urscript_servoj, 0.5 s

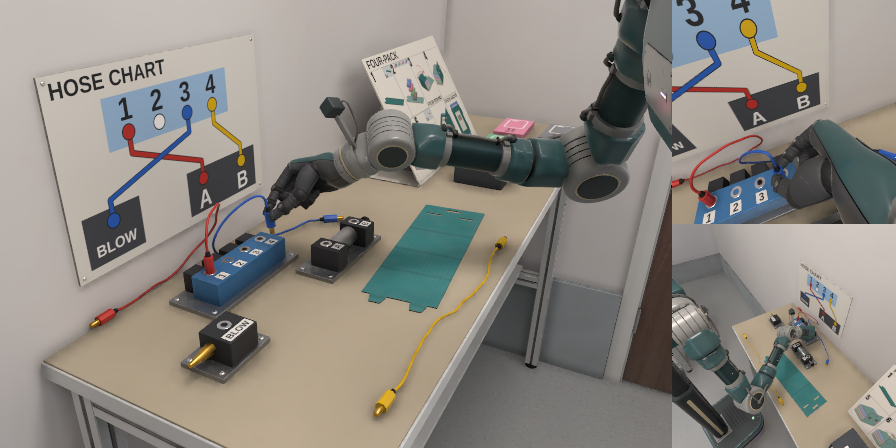R joints 4 31 -16 108 6 -51 94, 579 -190 100, 52 53 -67, 70 -72 -3, 1, tips 16 36 123, 16 59 125, 7 45 63, -10 43 55, -22 42 50. Torso joints 818. Base. Camera 232 612 488, 26 -87 -43, -96 -29 0
servoj([0.0747, 0.5475, -0.2772, 1.8892, 0.1086, -0.8819, 1.6332])
rq_move(251)
set_thumb([0.016, 0.036, 0.123])
set_index([0.016, 0.059, 0.125])
set_middle([0.007, 0.045, 0.063])
set_ring([-0.010, 0.043, 0.055])
set_little([-0.022, 0.042, 0.050])
set_torso([0.818])
set_base([0.000, 0.000, 0.0000])

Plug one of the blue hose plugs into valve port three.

servoj([0.1115, 0.4090, -0.3008, 1.7762, -0.0600, -0.7446, 1.6507])
rq_move(255)
set_thumb([0.018, 0.053, 0.117])
set_index([0.019, 0.042, 0.119])
set_ring([-0.011, 0.043, 0.056])
